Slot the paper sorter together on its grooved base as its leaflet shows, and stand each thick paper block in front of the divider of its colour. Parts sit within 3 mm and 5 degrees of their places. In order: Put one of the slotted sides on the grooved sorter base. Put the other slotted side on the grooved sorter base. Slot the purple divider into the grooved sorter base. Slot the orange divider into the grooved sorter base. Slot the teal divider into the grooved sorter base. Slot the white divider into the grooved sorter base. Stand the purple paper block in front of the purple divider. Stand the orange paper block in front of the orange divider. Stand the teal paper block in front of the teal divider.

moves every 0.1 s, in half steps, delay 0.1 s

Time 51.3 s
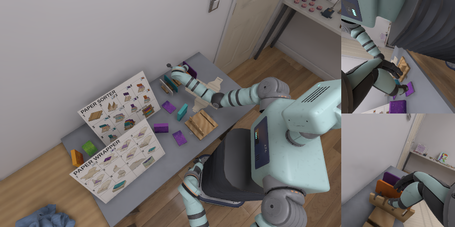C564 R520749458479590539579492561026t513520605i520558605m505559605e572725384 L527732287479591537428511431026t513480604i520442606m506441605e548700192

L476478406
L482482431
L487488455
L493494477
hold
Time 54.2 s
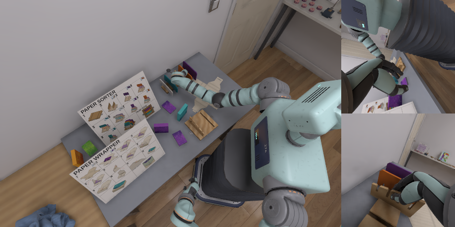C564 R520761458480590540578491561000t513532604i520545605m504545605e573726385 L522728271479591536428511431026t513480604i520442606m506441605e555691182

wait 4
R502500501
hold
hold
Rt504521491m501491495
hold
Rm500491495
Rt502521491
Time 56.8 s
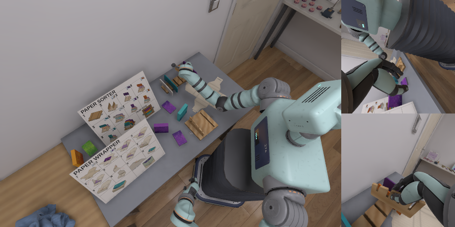C564 R524737450469589532558491581000t513532604i520545605m503545605e582732381 L522728271479591536428511431026t513480604i520442606m506441605e555691182

R520506470500462500500e568526509
R522506469500464500500e567522511
R522504469500464500500
R520504470500464500500
R520506470498464499500
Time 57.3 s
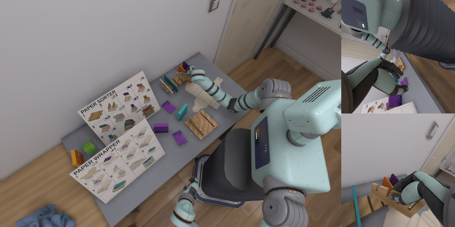C564 R529739441460589520526490596000t513532604i520545605m503545605e601738382 L522728271479591536428511431026t513480604i520442606m506441605e555691182

R520506470498464499500
R522504471499464502500e568502519
R522504471499462502500
R519504472500462500500
R520504470500464500500
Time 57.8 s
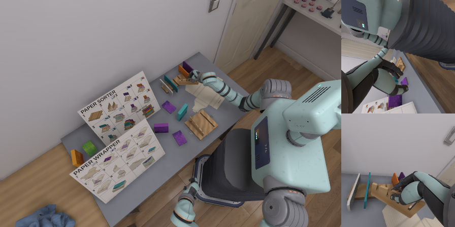C564 R533741432456590505491490599000t513532604i520545605m503545605e619739386 L522728271479591536428511431026t513480604i520442606m506441605e555691182

R520504470499464502500
R519504472497462500500
R520504470498462499500e560476531
R520504470500464500500e557474531
R519504472500464500500
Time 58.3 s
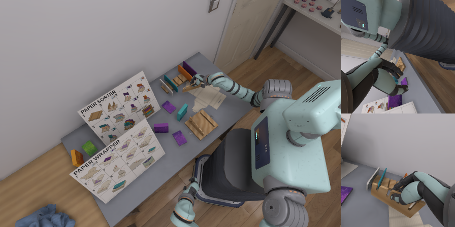C564 R538743422457590489457490590000t513532604i520545605m503545605e636733392 L522729271479591536428511431026t513480604i520442606m506441605e555692183

R517504471499464502500
R519504469499464502500
R519504469500462500500
R517504471498462499500
R517504471498464499500
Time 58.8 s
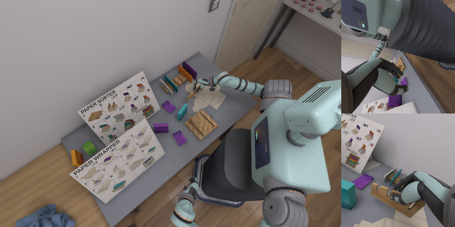C564 R543745413464590475428491569000t513532604i520545605m503545605e648725400 L522728271479591536428511431026t513480604i520442606m506441605e555692182

R517504471500464500500
R517504471499462502500
R517504471499464502500
R519502469500464500500
R517502468500462500500
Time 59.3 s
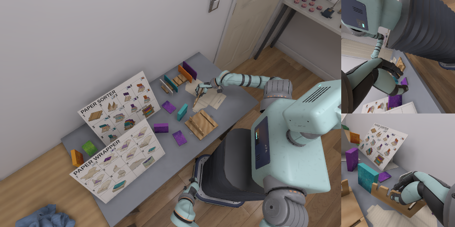C564 R548747404475590464409490540000t513532604i520545605m503545605e654714408 L522728271479591536428511431026t513480604i520442606m506441605e555692182

R517504468498462499500
R516504469498464499500e496472525
R516504469500464500500
R517504468500462500500
R517504468500462500500
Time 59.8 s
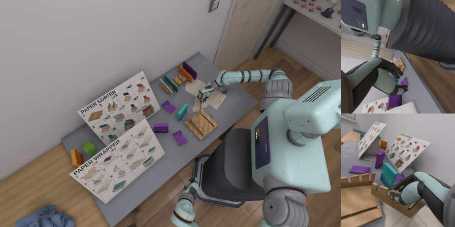C564 R552749395489590457401491506000t513532604i520545605m503545605e653706415 L522728271479591536428511431026t513480604i520442606m506441605e555691183

R516502467500464500500
R516502467500464500500
R517504468498462499500
R517504465498462499500e477504510
R517504465500464500500
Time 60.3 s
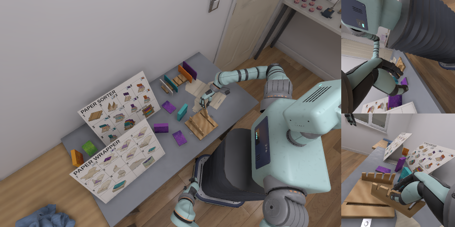C564 R557751385505590456405491471000t513532604i520545605m503545605e648704419 L522729271479591536428511431026t513480604i520442606m506441605e555692182

R516502467500464500500
R517502468500464500500
R516504469500466500500
R513508477500474500500
R508510483500482500500
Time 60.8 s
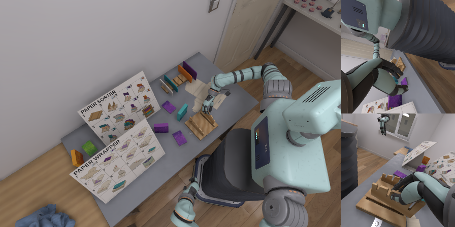C564 R561753377518590460419491443000t513532604i520545605m503545605e641706421 L522728271479591536428511431026t513480604i520442606m506441605e555692182

R507510488498488499500
R506512492
R502510497500498500500
R501506498
hold
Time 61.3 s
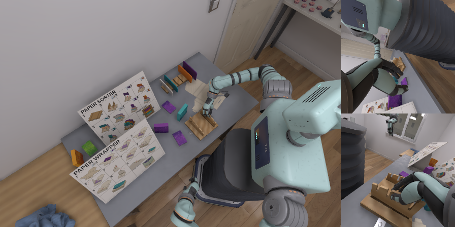C564 R562756375521590461422491438000t513532604i520545605m503545605e640708421 L522728271479591536428511431026t513480604i520442606m506441605e555692182

hold
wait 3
R503498500503498502500
R502498497508496506500
R502500497508496506500
R501502498
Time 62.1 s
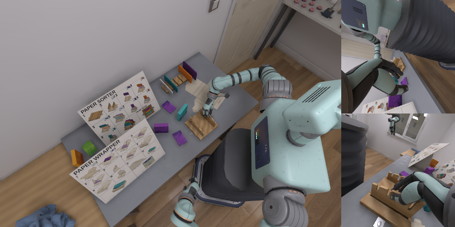C564 R562757375519592465424491436000t513532604i520545605m503545605e640708421 L522729271479591536428511431026t513480604i520442606m506441605e555692182

R501504498
R503506500
R503504500
R503502500498500499500
R503502500497500498500
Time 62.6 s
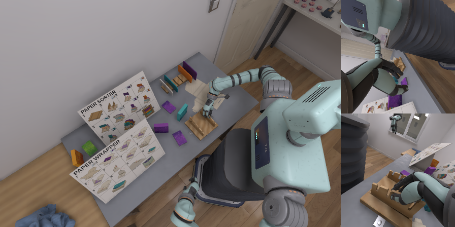C564 R562759375519592465424491436000t513532604i520545605m503545605e640709420 L522728271479591536428511431026t513480604i520442606m506441605e555692182

R500502500495500496500
R499504502495500496500
R499508502497500498500
R500506503498500499500
R502500501
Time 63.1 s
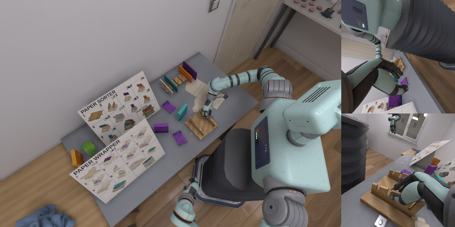C564 R562761375522590461424491436000t513532604i520545605m503545605e638710420 L522729271479591536428511431026t513480604i520442606m506441605e555692182

hold
hold
R501500498t503516494i498492497m501493496
Rt501506498i499497499m500497499
Rt500499500i500501500m500501500
R503498500t500499500i500501500m500501500
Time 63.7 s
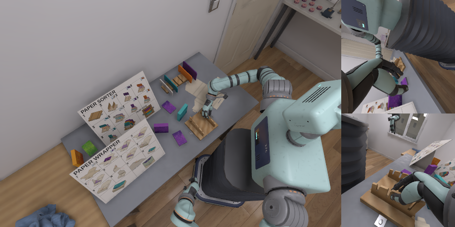C564 R561761375522590462424491436001t513531604i521546606m503545605e638710420 L522728271479591536428511431026t513480604i520442606m506441605e555692182

R503496500t500498500i500502500m500502500
Rt500498500i500502500m500502500
R500494500t500495500i500507500m499506500
R500488500t500492500i500510500m501509500
R503474500m502509500
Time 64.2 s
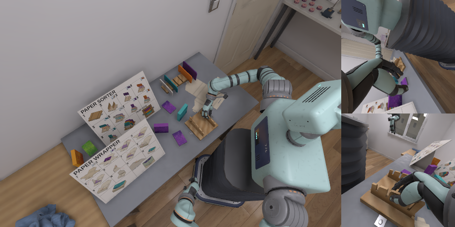C564 R561760375522590462424491436014t513526605i521553606m502551605e638709420 L522728271479591536428511431026t513480604i520442606m506441605e555692182

R502458504t500496500i499505500
R497442520505500504500m502503500e504468518
R489436544510502507500
R481456574515502514500
R475482599521504519500
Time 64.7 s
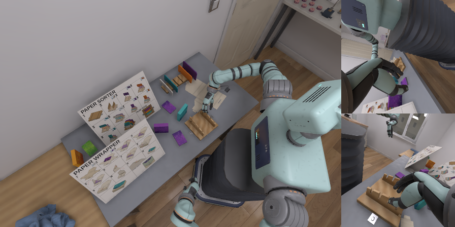C564 R559747386516593468424491436023t513521605i520557606m505557605e640700425 L522729271479591536428511431026t513480604i520442606m506441605e555691183

R471494611523504520500
R472496612524504521500
R471496611525504519500
R471496611525504519500e491510498
R471494611526504522500
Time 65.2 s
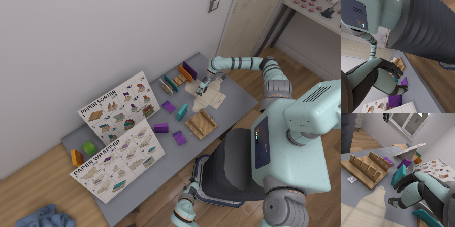C564 R551747417498599489423491437023t513521605i520557606m505557605e639699426 L522729271479591536428511431026t513480604i520442606m506441605e555692182

R472496612527504521500
R471498614527504521500
R471498611524504521500
R471498611525504519500
R472498609527506521500
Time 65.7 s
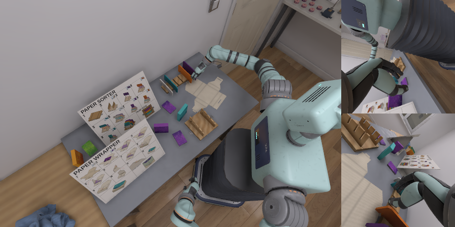C564 R543746450479597513422491438023t513521605i520558606m505557605e632703426 L522728271479591536428511431026t513480604i520442606m506441605e555692182

R476498597524506518500
R480498583521504516500
R485504559516502512500
R491510538512502507500
R494512521
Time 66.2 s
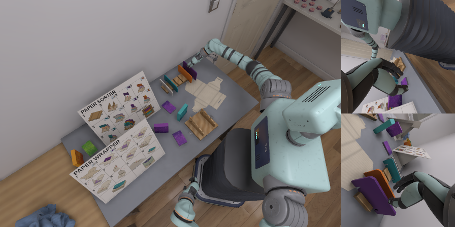C564 R538747470468590529422492438023t513521605i520558606m505557605e622706426 L522728271479591536428511431026t513480604i520442606m506441605e555692182

R498510506503502502500
R500508500
R501504498
R501500498
hold
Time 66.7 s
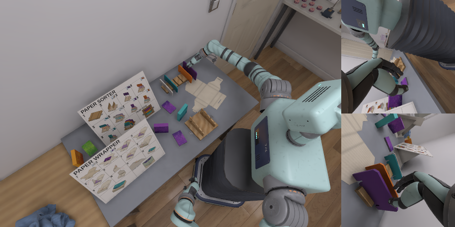C564 R537750472467590530421492439023t513521605i520558606m505557605e620707425 L522728271479591536428511431026t513480604i520442606m506441605e555692182

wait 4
R502496497
hold
hold
R501508498t500504500i500496500m500497500
R501520498500498500500t500506500i500494500m500495500
R500520497i500494500
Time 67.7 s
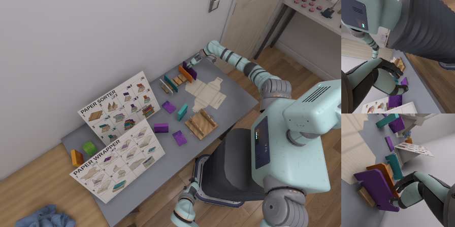C564 R537752471467590530422492439018t513524605i520555606m505555605e620708424 L522728271479591536428511431026t513480604i520442606m506441605e555692182

R501514498t500505500i500494500m500495500
R503506500t500505500i500494500m500495500
R501502498t499505500i500494500m500495500
Rt499505500i500493500m500495500
Rt500505500i500494499m500495500
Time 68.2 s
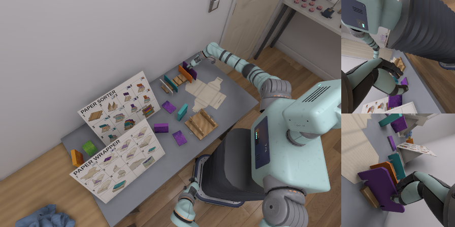C564 R537755471467590530422492438004t513531605i520547606m505548605e618710424 L522728271479591536428511431026t513480604i520442606m506441605e555692182

Rt500500499i500498499m500495500
R503498500t501507497i499495498m500498498
Rt502516494i498492497m500496497
Rt503524490i497489496m499493495
Rt503523490i497488495m499491495
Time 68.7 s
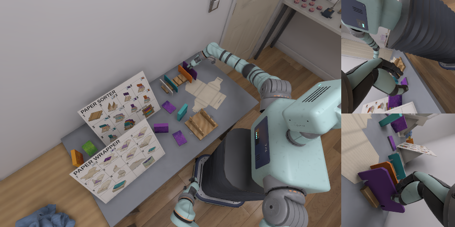C564 R537755472467590530422492438001t513532604i520545606m505546605e618710424 L522728271479591536428511431026t513480604i520442606m506441605e555692182

Ri497487495
Rt503521491
hold
hold
R502498497t504522490i496491496
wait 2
Ri496490496
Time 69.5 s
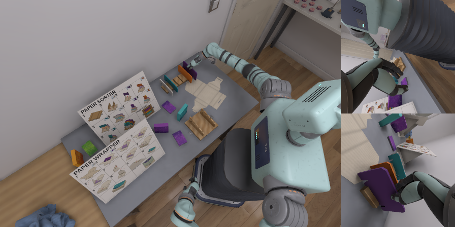C564 R537755471467590530422492438000t513533604i522545606m504546605e619710424 L522728271479591536428511431026t513480604i520442606m506441605e555692182

Rt503521491
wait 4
R501480498
R501458498
R501430498
R502408494500498500500
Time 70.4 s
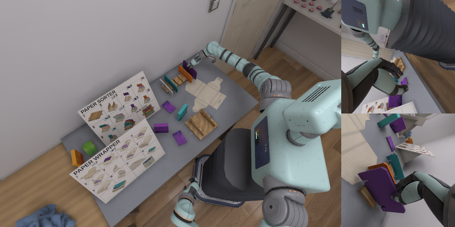C564 R537749471467590530422492438000t513533604i521545606m504546605e621706426 L522728271479591536428511431026t513480604i520442606m506441605e555692182

R505410474500488500500
R508426450500476500500
R510454434499468502500
R512478426499464502500
R511488423500462500500
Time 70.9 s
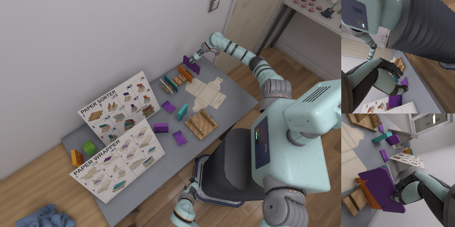C564 R538732460462590523434492425000t513533604i521545606m504546605e628700428 L522728271479591536428511431026t513480604i520442606m506441605e555692182

R511490423498460499500
R511490423497460500500
R510490422497460500500
R510490422497462500500
R511490423499462502500
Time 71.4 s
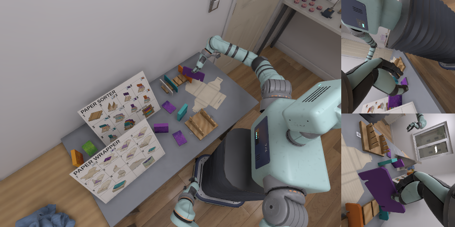C564 R540729438457590508466492407000t513533604i521545606m504546605e629699428 L522728271479591536428511431026t513480604i520442606m506441605e555692182

R511490423500462500500
R511490423500462500500
R510490422497460500500
R510490422497460500500
R508488423499462502500
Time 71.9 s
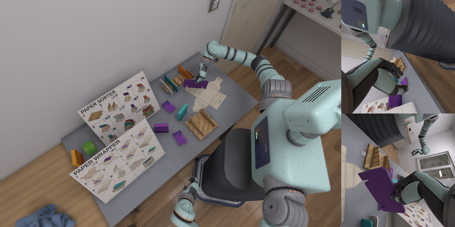C564 R542727417457590492501492400000t513533604i521545606m504546605e627698429 L522729271479591536428511431026t513480604i520442606m506441605e555692182

R508488423500462500500
R510490422498460499500
R510490422497462500500
R508488423499462502500
R508490423499462502500
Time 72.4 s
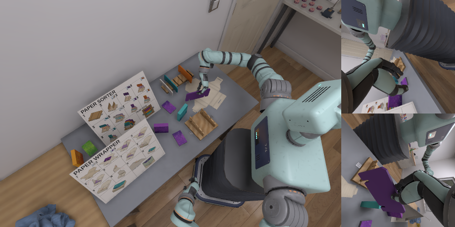C564 R543725395462590477536492407000t513533604i521545606m504546605e619697430 L522728271479591536428511431026t513480604i520442606m506441605e555692182

R507498425497462500500
R508508430498466499500
R506522449500476500500e468528483
R505534471499486502500
R504532488
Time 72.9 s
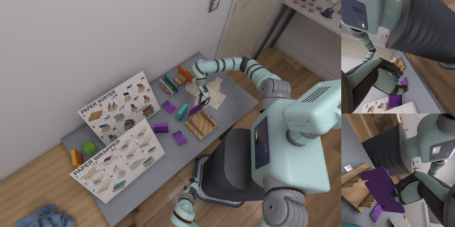C564 R544729378470590467561491421000t513533604i521545606m504546605e609703427 L522728271479591536428511431026t513480604i520442606m506441605e555691182

R504522498500498500500
R503512500
R501506498
R500502500
hold
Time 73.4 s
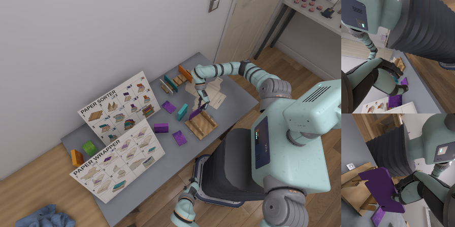C564 R545734377471590466563491423000t513533604i521545606m504546605e609705426 L522728271479591536428511431026t513480604i520442606m506441605e555691182

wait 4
R503498500
hold
hold
R503498500
R504502501500498500500
R504506501501496498500
R503508500
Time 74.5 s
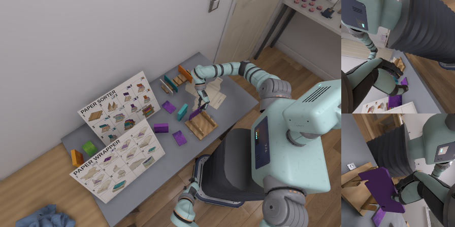C564 R545735377472590466563491423000t513533604i521545606m504546605e609705426 L522728271479591536428511431026t513480604i520442606m506441605e555691182

R503508500
R503508500
R503508500
R501508498
R501508498
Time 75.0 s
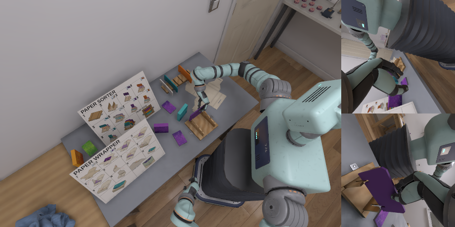C564 R545738377472590466564491424000t513533604i521545606m504546605e609707425 L522728271479591536428511431026t513480604i520442606m506441605e555691182

R503508500
R503508500
R501508498
R501506498
R503506500
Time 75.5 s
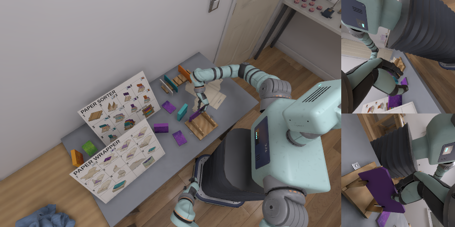C564 R545741377472590466564491424000t513533604i521545606m504546605e610709424 L522728271479591536428511431026t513480604i520442606m506441605e555691182

R503508500
R503508500
R502508501
R500510500
R501510498
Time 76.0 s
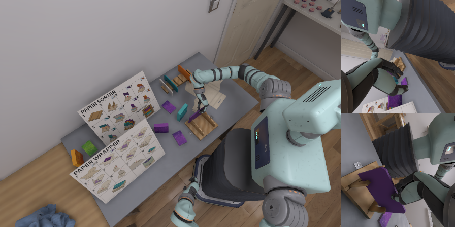C564 R545744377472590466564491424000t513533604i521545606m504546605e610710423 L522728271479591536428511431026t513480604i520442606m506441605e555691182

R503508500
R503506500
R503508500
R503508500
R501508498
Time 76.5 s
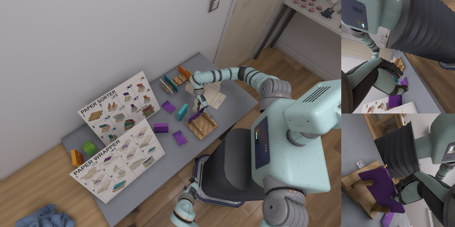C564 R545747377472590466564491424000t513533604i521545606m504546605e610712422 L522728271479591536428511431026t513480604i520442606m506441605e555691182

R501508498
R503508500
R503508500
R503508500
R501508498
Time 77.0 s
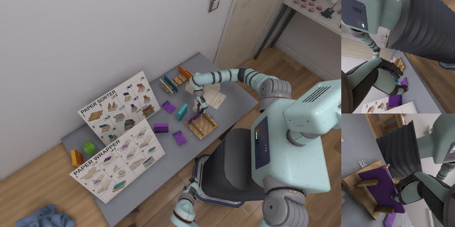C564 R545751377472590466564491424000t513533604i521545606m504546605e611713421 L522728271479591536428511431026t513480604i520442606m506441605e555691182

R500508500
R502508501
R503504500
hold
hold
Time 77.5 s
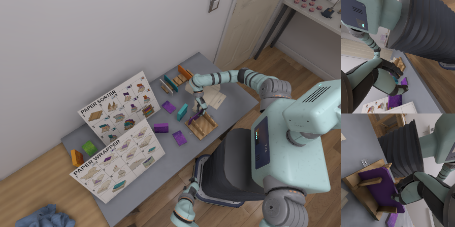C564 R545753377472590466564491424000t513533604i521545606m504546605e611714420 L522728271479591536428511431026t513480604i520442606m506441605e555691182

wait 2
Rt502512496i498494498m500495498
Rt500501500i500499500m500499500
R503500500t500499500i500501500m500501500
Rt500499500i500502500m500502500
Rt500499500i500503500m500502500
R500498500t500498500m500503500
Rt501492500i500510500m500508500
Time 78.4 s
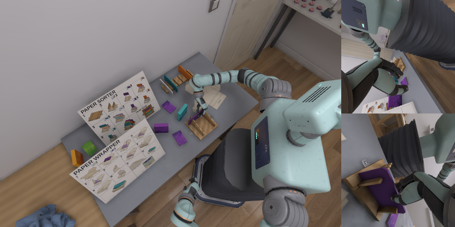C564 R545753377472590466564491424006t512530605i521548606m504549605e611714420 L522728271479591536428511431026t513480604i520442606m506441605e555691182

Rt501491500i499510500m500508500
Rt501493500i499507499m501506500
hold
hold
hold
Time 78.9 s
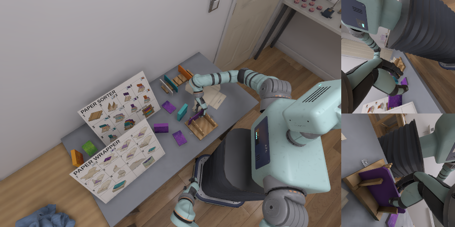C564 R545753377472590466564491424023t513521605i520557606m505557605e611714420 L522728271479591536428511431026t513480604i520442606m506441605e555691182

hold
R503496500
hold
R503496500e500506497
R501494498e500504497
R501492498e497500500
R502484501e499494504
R502468501
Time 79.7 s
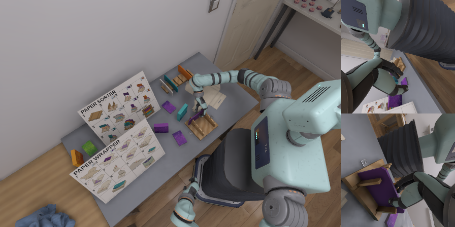C564 R545752377472590466564491424023t513521605i520557606m505557605e611714420 L522728271479591536428511431026t513480604i520442606m506441605e555692182

R500456513500506500500
R495454536500520500500
R490464563500534500500
R487484583500546500500
R483502595500552500500
